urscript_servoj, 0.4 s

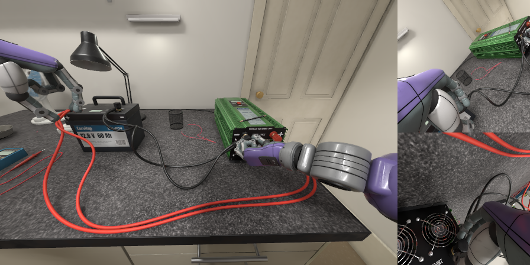R joints 103 71 -73 131 38 -34 -68, 573 -166 116, 100 2 1, -1 83 -56, 22, tips 15 28 123, 24 65 125, 6 65 125, -10 43 55. L joints 144 76 -67 117 96 -83 18, 456 272 263, 20 0 -98, -89 42 -18, 24, tips 15 -28 124, 24 -66 125, 6 -67 126, -10 -40 66. Torso joints 344. Base. Head 0 29. Camera 201 0 351, 88 0 -48, 0 -100 0
servoj([1.8015, 1.2379, -1.2742, 2.2777, 0.6605, -0.5888, -1.1908]) # right
rq_move(197) # right
set_thumb([0.015, 0.028, 0.123]) # right
set_index([0.024, 0.065, 0.125]) # right
set_middle([0.006, 0.065, 0.125]) # right
set_ring([-0.010, 0.043, 0.055]) # right
servoj([2.5171, 1.3285, -1.1633, 2.0342, 1.6838, -1.4517, 0.3201]) # left
rq_move(192) # left
set_thumb([0.015, -0.028, 0.124]) # left
set_index([0.024, -0.066, 0.125]) # left
set_middle([0.006, -0.067, 0.126]) # left
set_ring([-0.010, -0.040, 0.066]) # left
set_torso([0.344])
set_base([0.000, 0.000, 0.0000])
set_head([-0.0004, 0.4980])

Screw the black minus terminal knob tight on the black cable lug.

servoj([2.0812, 0.9801, -1.4531, 2.3017, 0.7145, -1.3510, -1.7412]) # right
rq_move(193) # right
set_thumb([0.015, 0.027, 0.125]) # right
set_index([0.024, 0.066, 0.126]) # right
set_middle([0.006, 0.066, 0.125]) # right
set_ring([-0.010, 0.042, 0.061]) # right
servoj([2.5172, 1.3281, -1.1638, 2.0345, 1.6825, -1.4515, 0.3215]) # left
set_thumb([0.016, -0.028, 0.124]) # left
set_middle([0.007, -0.067, 0.125]) # left
set_ring([-0.010, -0.040, 0.065]) # left
set_base([0.000, 0.000, -0.0001])
